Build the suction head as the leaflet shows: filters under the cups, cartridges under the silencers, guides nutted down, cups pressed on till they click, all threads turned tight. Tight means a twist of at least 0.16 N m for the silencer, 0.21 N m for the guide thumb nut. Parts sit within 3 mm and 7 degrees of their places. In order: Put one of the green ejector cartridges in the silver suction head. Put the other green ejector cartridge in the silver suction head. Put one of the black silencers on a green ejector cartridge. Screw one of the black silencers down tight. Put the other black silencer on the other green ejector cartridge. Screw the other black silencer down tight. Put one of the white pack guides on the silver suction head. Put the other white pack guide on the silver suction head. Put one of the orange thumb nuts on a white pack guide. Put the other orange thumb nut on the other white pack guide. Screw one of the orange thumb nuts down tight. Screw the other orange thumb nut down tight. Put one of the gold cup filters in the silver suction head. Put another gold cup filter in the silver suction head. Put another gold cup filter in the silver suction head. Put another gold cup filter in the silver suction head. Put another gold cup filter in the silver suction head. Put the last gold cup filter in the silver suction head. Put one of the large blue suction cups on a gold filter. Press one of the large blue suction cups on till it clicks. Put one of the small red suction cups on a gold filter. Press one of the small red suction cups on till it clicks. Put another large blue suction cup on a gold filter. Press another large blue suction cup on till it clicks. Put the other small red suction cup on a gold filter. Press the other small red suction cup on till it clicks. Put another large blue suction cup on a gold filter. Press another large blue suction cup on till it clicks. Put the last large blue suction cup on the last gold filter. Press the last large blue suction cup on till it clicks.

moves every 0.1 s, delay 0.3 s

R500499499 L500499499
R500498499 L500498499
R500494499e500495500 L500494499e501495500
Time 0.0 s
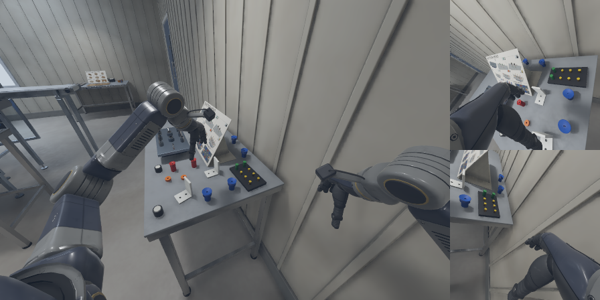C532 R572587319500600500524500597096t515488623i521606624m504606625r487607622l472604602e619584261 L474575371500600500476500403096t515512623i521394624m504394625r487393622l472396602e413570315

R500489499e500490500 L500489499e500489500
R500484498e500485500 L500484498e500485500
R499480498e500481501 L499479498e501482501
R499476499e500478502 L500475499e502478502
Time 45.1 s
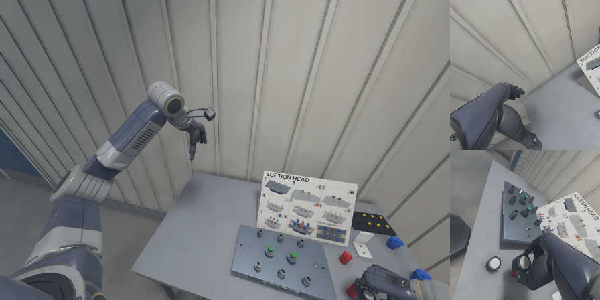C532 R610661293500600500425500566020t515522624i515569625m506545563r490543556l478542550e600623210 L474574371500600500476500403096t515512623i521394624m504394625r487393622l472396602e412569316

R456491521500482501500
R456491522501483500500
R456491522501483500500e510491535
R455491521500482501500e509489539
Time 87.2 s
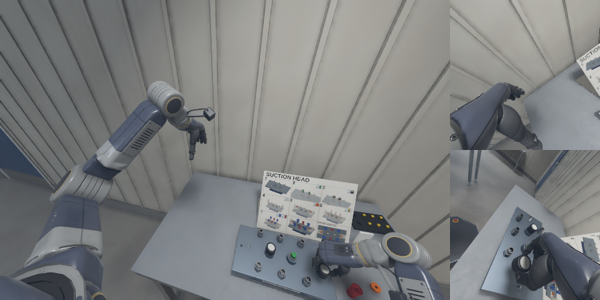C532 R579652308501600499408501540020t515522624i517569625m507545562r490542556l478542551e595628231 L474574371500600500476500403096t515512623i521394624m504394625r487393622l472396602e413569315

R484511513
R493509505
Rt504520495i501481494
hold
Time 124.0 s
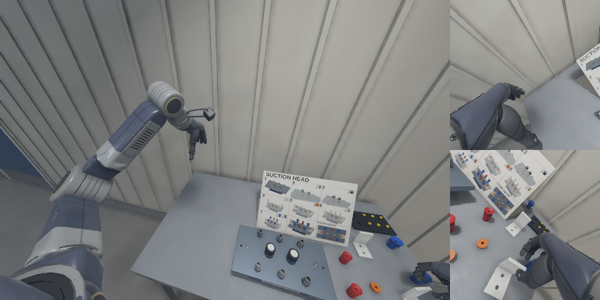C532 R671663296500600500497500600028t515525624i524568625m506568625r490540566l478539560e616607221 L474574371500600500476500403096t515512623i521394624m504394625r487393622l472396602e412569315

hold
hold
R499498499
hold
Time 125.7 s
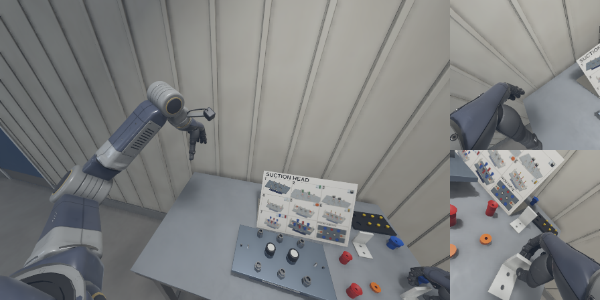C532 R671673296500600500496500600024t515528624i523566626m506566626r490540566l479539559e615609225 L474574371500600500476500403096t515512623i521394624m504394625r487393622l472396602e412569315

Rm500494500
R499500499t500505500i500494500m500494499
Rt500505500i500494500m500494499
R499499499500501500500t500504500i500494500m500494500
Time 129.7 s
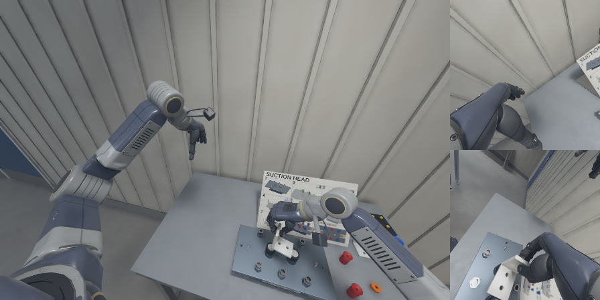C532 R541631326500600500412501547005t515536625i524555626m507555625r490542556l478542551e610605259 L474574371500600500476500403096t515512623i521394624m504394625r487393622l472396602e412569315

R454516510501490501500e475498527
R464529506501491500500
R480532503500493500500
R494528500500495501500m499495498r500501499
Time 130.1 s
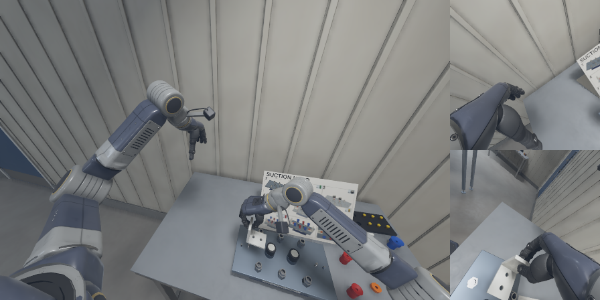C532 R519634331500600500405501532005t515536625i524555626m507555625r490542556l478542551e598602274 L474574371500600500476500403096t515512623i521394624m504394625r487393622l472396602e413569315

R501517498501498501500
hold
hold
hold
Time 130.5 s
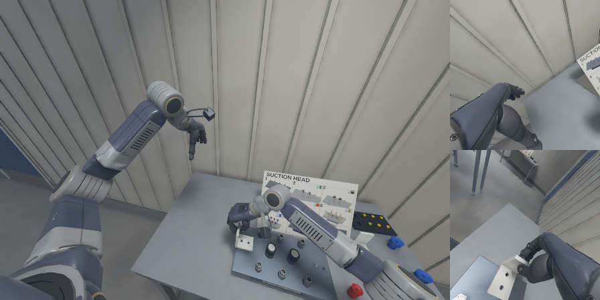C532 R513646332500600500403500525005t515536625i524555626m506556625r490543556l478542551e593607275 L474574371500600500476500403096t515512623i521394624m504394625r487393622l472396602e413569315

hold
hold
R501499499
R502499499
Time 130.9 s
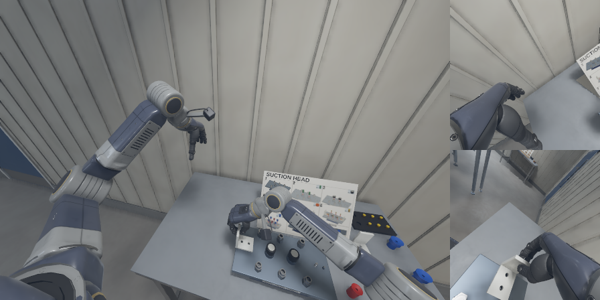C532 R513646332500600500403500525005t515536625i524555626m506556625r490543556l478542551e593607275 L474574371500600500476500403096t515512623i521394624m504394625r487393622l472396602e413569315

hold
hold
hold
R499503499500501498500
R498506500501502496500
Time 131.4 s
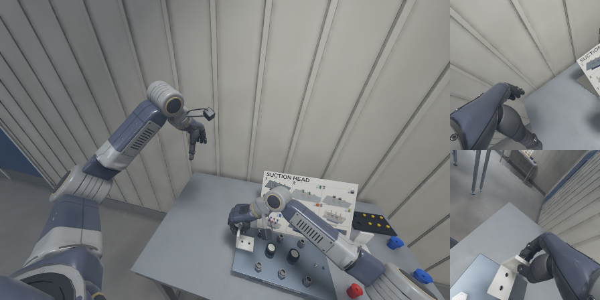C532 R513646333500600500403500525005t515536625i524555626m506555625r490543556l478542551e593607275 L474574371500600500476500403096t515512623i521394624m504394625r487393622l472396602e413569315

R498504500
hold
hold
hold
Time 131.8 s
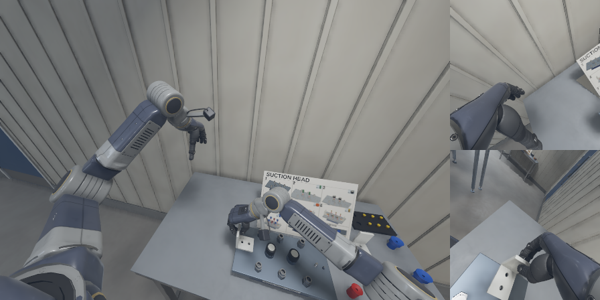C532 R513648333503600500404503527005t515536625i524555626m506556625r490543556l478542551e593607276 L474574371500600500476500403096t515512623i521394624m504394625r487393622l472396602e413569315

hold
hold
hold
R500500499500500499500
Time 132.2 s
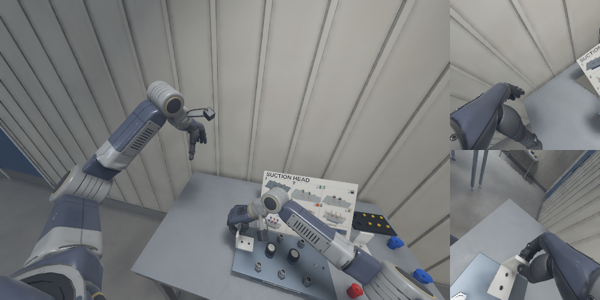C532 R513648333504600501404503527005t515536625i524555626m506556625r490543556l478542551e593607276 L474574371500600500476500403096t515512623i521394624m504394625r487393622l472396602e413569315

R500502499
R500504498
R501505498
R501504499
R501504499
R500505498
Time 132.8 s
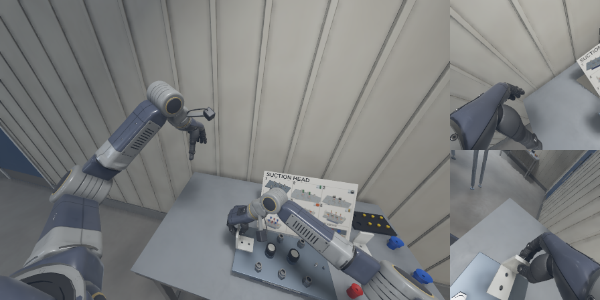C532 R513649333504600501404504527005t515536625i524555626m506556625r490543556l478542551e592607276 L474574371500600500476500403096t515512623i521394624m504394625r487393622l472396602e413569315

R500505499
R500504499
R501504498
R501504498
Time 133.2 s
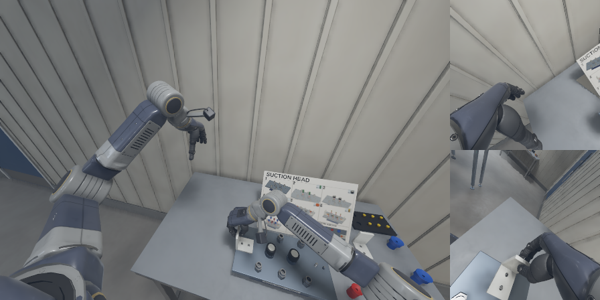C532 R513652333505600501404504527005t515536625i524555626m506556625r490543556l478542551e592608275 L474574371500600500476500403096t515512623i521394624m504394625r487393622l472396602e413569315

R501504499
R500504499
R500499499
hold
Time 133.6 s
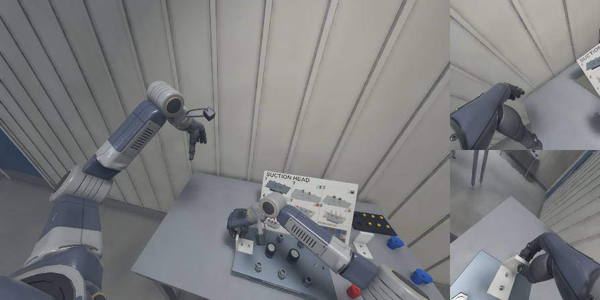C532 R513654333504600501404504527005t515536625i524555626m506555625r490543556l478542551e592609275 L474574371500600500476500403096t515512623i521394624m504394625r487393622l472396602e413569315

hold
hold
hold
hold
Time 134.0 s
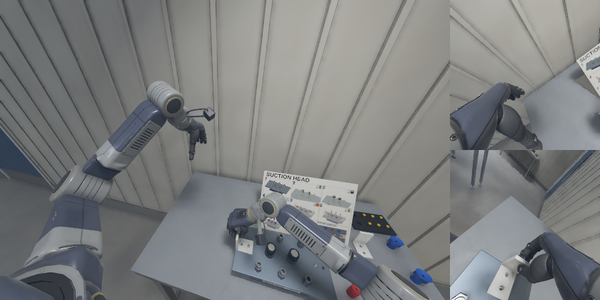C532 R513654333505600501404504527005t515536625i524555626m506555625r490543556l478542551e591609275 L474574371500600500476500403096t515512623i521394624m504394625r487393622l472396602e413569315

hold
R501499499
R501497499
hold
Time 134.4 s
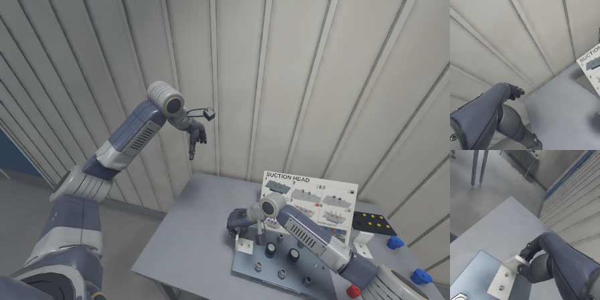C532 R513654333505600501404504527005t515536625i524555626m506555625r490543556l478542551e591609275 L474574371500600500476500403096t515512623i521394624m504394625r487393622l472396602e413569315

R500497498501500501500
R500499498
R501502498
R501504498
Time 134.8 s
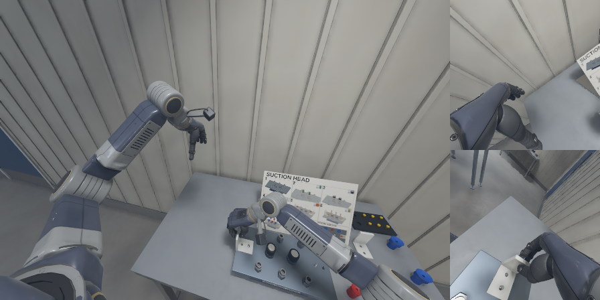C532 R513653333504600501404504527005t515536625i524555626m506555625r490543556l478542551e592609274 L474574371500600500476500403096t515512623i521394624m504394625r487393622l472396602e413569315

R501504499
hold
R500499499
hold
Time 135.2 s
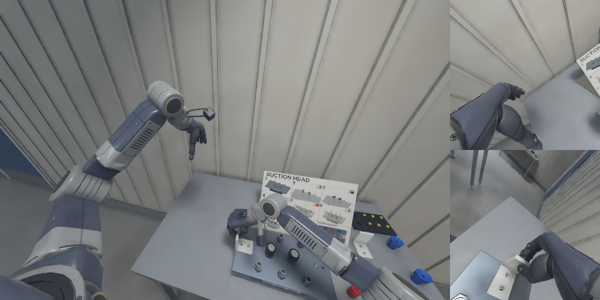C532 R513654333503600502404503527005t515536625i524555626m506555625r490543556l478542551e592610274 L474574371500600500476500403096t515512623i521394624m504394625r487393622l472396602e413569315

R501500499
hold
hold
hold
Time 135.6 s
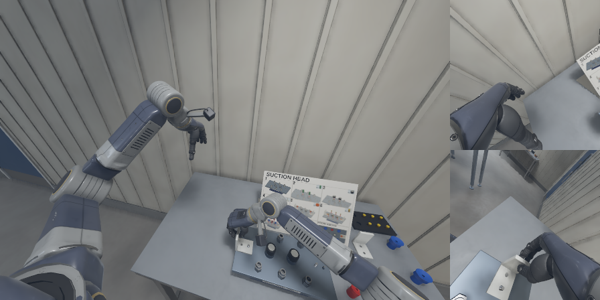C532 R513654333504600501404503527005t515536625i524555626m506555625r490543556l478542551e592610274 L474574371500600500476500403096t515512623i521394624m504394625r487393622l472396602e413569315

Rt502512496i499494497m500496498
R500500499500499500500t501506498i500497499m500498499
R500500499500500500500t500499500i500501500m500501500
R500499498t500498500i500502500m500502500
R500493498t500497500i500503500m500503500
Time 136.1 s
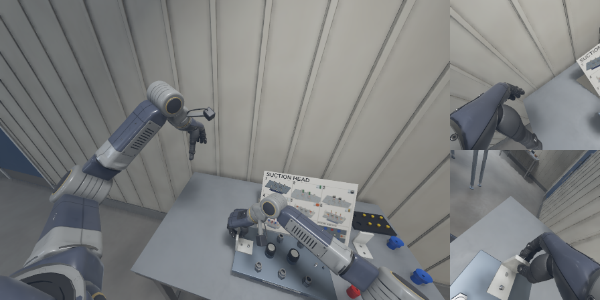C532 R513654333504600502404503527005t515536625i524555626m506555625r490543556l478542551e592610274 L474574371500600500476500403096t515512623i521394624m504394625r487393622l472396602e413569315

R501485499t500497500i499504500m500504500
R500475499t500493500i499509500m500508500r500499502l500499502
R500468498t500496500r500498506l500499503
R500472498i500505500r500499505
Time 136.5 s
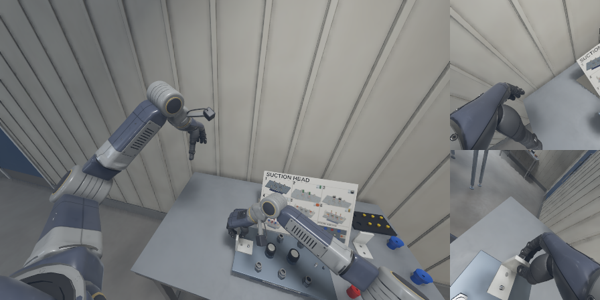C532 R513652333504600501404503527011t515532625i524558626m506558625r490543556l478542551e592609275 L474574371500600500476500403096t515512623i521394624m504394625r487393622l472396602e413569315

R500481499r500499503l501497504
R500491499r500500502l501498503
Rr500500502l501499503
R501499498r500500502
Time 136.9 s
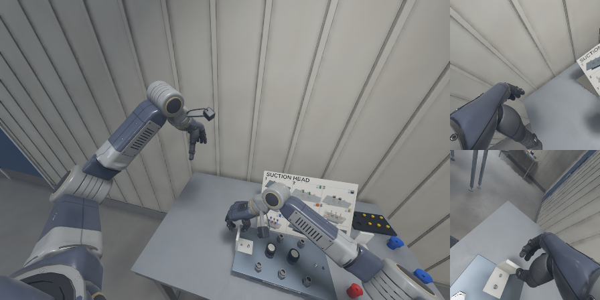C532 R513641333504600502404503527023t515528625i523565626m506565625r490541560l478541554e593605277 L474574371500600500476500403096t515512623i521394624m504394625r487393622l472396602e413569315

Rr500500502l500500502
Rr500500502
Rr500500502 B502494496
R500500499l500501501 B506485490
Rr500499501 B510474482
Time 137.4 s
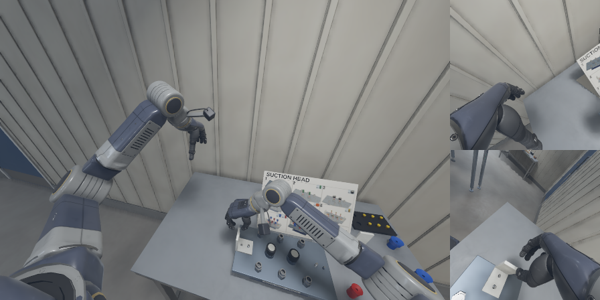C532 R513639333504600501404503527023t515528625i523566626m506565625r490541564l479538558e593604278 L474574371500600500476500403096t515512623i521394624m504394625r487393622l472396602e413569315

B513464475
B516456470
B518449465
B520444462
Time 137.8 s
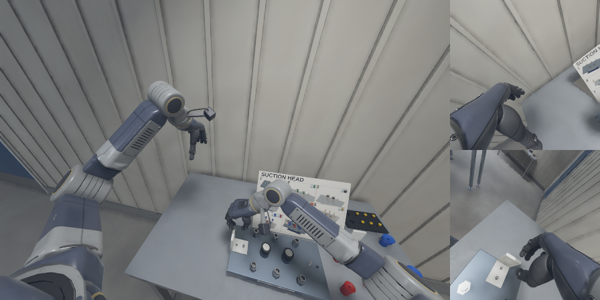C532 R514639333504600502404504527023t515528625i523566626m506565625r490541566l478539559e596604278 L475574371501600500476500403096t515512623i521394624m504394625r487393622l472396602e416569316

B521440460
B521439459
B520440459
B519443460
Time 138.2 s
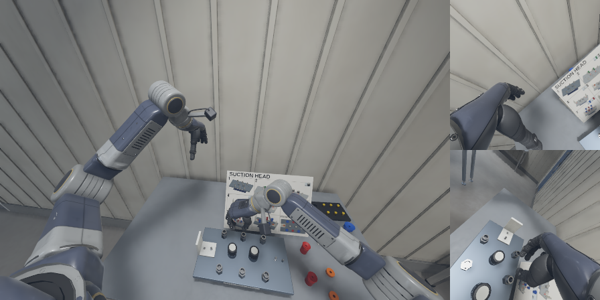C532 R513639333504600501404503527023t515528625i523566626m506565625r490540566l478539560e598604276 L475574371500600500476500403096t515512623i521394624m504394625r487393622l472396602e418569317

B518448464
B516455469
B514462474
B511471480
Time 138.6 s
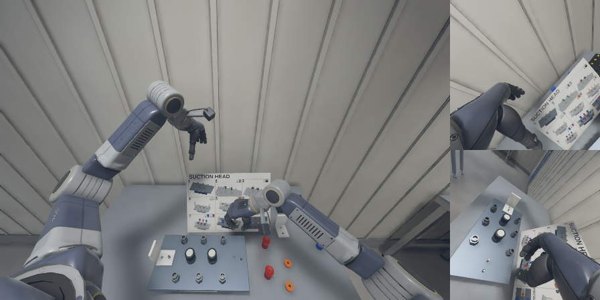C532 R512639333503600501404503527023t515528625i523566626m506565625r490540566l478539560e595604276 L474574371500600500476499403096t515512623i521394624m504394625r487393622l472396602e416569316

B507482487
B503493494
hold
hold
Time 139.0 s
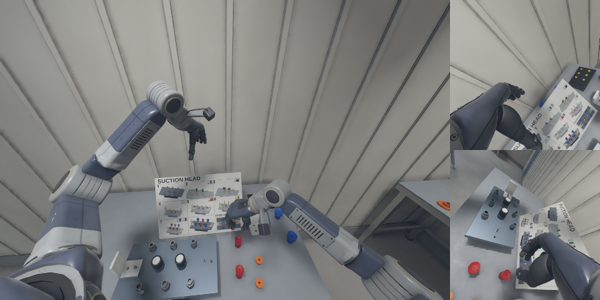C532 R512639333503600501404503527023t515528625i523566626m506565625r490540566l478539560e592604277 L474574371499600500476499403096t515512623i521394624m504394625r487393622l472396602e411569315

hold
hold
hold
hold
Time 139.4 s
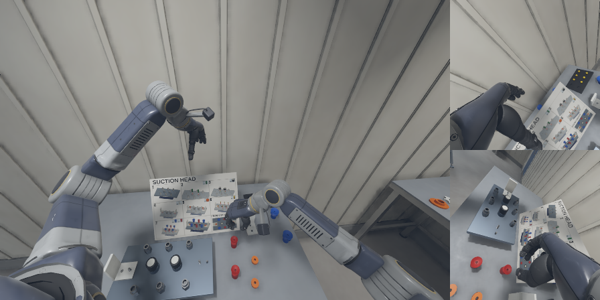C532 R513639333504600502404503527023t515528625i523566626m506565625r490540566l478539560e593604278 L474574371500600500476500403096t515512623i521394624m504394625r487393622l472396602e413569315

hold
hold
hold
hold
